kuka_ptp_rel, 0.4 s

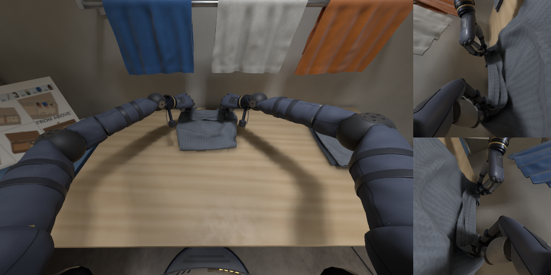R joints 88 30 -103 67 -81 15 134, 762 -104 887, 61 0 -79, 32 91 25, 0, tips 14 42 123, 21 51 126, 2 50 126, -13 47 121, -28 49 109. L joints 78 30 -84 68 82 -25 -42, 761 101 887, 62 1 -79, -33 91 -25, 2, tips 13 -39 124, 21 -53 126, 4 -57 127, -13 -47 121, -28 -49 109. Torso joints 607. Base. Head 0 46. Camera 131 0 1320, 70 0 -72, 0 -100 0

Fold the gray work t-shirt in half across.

R: PTP_REL {A1 -3.94, A2 -1.73, A3 0.37, A4 -3.40, A5 -0.22, A6 -4.01, A7 -1.86}
L: PTP_REL {A1 -3.63, A2 -1.55, A3 0.64, A4 -3.30, A5 -0.15, A6 4.51, A7 -2.75}
L: GRIP(0.5)
